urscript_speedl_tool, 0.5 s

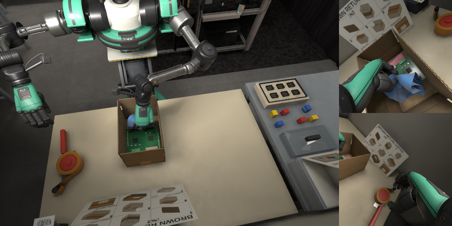R -450 616 352, 3 100 -9, 42 -10 -90, 45, tips 15 17 125, 21 77 125, 4 77 126, -12 77 121, -28 79 110. L -131 762 404, -13 95 27, -7 -28 96, 0, tips 13 -50 120, 23 -58 126, 4 -59 127, -13 -50 121, -27 -51 109. Base. Camera 1711, 0 86 51, 100 0 0

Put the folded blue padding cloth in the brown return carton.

speedl(in_tool([0.000, 0.000, 0.000, 0.00, 0.00, 0.00]), a=5) # right
rq_move(137) # right
set_thumb([0.000, 0.000, 0.000]) # right
set_index([0.000, 0.000, 0.000]) # right
set_middle([0.000, 0.000, 0.000]) # right
set_ring([0.000, 0.000, 0.000]) # right
set_little([0.000, 0.000, 0.000]) # right
speedl(in_tool([-0.007, -0.061, 0.020, -0.05, 0.02, -0.04]), a=5) # left
rq_move(255) # left
set_thumb([0.000, 0.000, 0.000]) # left
set_index([0.000, 0.000, 0.000]) # left
set_middle([0.000, 0.000, 0.000]) # left
set_ring([0.000, 0.000, 0.000]) # left
set_little([0.000, 0.000, 0.000]) # left
set_base([0.000, 0.000, 0.000])
